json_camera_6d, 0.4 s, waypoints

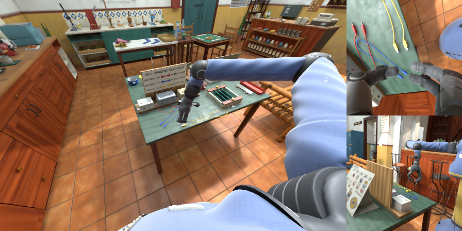R 47 9 805, -22 58 79, -3 80 -60, 23, tips 0 -24 158, 15 22 160, -15 22 160. Base. Camera 706, 0 -69 -72
{"arm": {"position": [0.047, 0.009, 0.805], "rotation": [0.976, 0.154, 0.157, -0.031, 0.802, -0.596], "gripper": 0.023, "thumb": [0.000, -0.024, 0.158], "index": [0.015, 0.022, 0.160], "middle": [-0.015, 0.022, 0.160]}, "base": [0.000, 0.000, 0.000]}

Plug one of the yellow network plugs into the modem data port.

{"arm": {"position": [0.090, 0.041, 0.852], "rotation": [0.903, -0.304, 0.304, 0.423, 0.758, -0.497], "gripper": 0.023, "thumb": [0.000, -0.024, 0.158], "index": [0.015, 0.022, 0.160], "middle": [-0.015, 0.022, 0.160]}, "base": [0.000, 0.000, 0.000]}
